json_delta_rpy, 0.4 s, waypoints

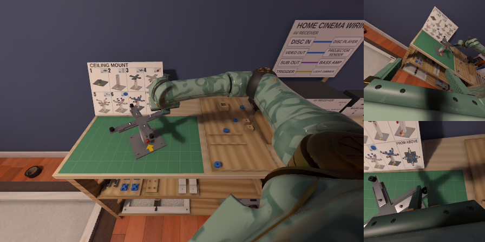R 569 -304 161, 58 -31 -76, -46 -89 1, 14. L 292 367 317, 67 -56 -49, -47 -83 32, 110. Base. Head -40 43. Camera 140 -53 532, 57 -47 -68, -64 -77 0

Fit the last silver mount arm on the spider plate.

{"right": {"position": {"x": -0.2, "y": -0.6, "z": -0.8}, "rotation": {"roll": -0.1, "pitch": 0.0, "yaw": 0.0}, "grip": 0.24}, "left": {"position": {"x": 0.1, "y": 0.0, "z": 0.0}, "rotation": {"roll": 0.1, "pitch": -0.1, "yaw": 0.1}}, "base": {"forward": 0.0, "left": 0.0, "turn_left": 0.1}, "head": {"pan": 0.3, "tilt": 0.1}}
